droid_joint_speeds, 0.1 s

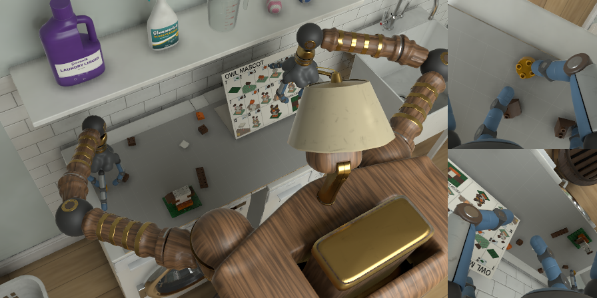R joints 71 101 -78 125 106 -94 -34, 529 -323 382, 0 0 -100, 0 100 0, 44, tips 0 -32 179, 146 0 158, 0 32 179, -146 0 158. L joints 45 77 -101 74 82 -89 -80, 716 370 43, -22 9 -97, 37 93 0, 44, tips 0 32 178, 146 0 158, 0 -32 179, -146 0 158. Torso joints 408. Base. Camera -270 503 1674, 46 -31 -83, -50 -87 5

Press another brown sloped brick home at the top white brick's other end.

[0.00, 0.00, 0.00, 0.00, 0.00, 0.00, 0.00, 0.78, 0.000, 0.000, 0.000, 0.000, 0.000, 0.000, 0.000, 0.000, 0.000, 0.000, 0.000, 0.000, 0.05, 0.02, -0.06, 0.26, 0.01, 0.02, 0.21, 0.78, 0.000, 0.000, 0.000, 0.000, 0.000, 0.000, 0.000, 0.000, 0.000, 0.000, 0.000, 0.000, -0.001, 0.000, 0.000, 0.00]
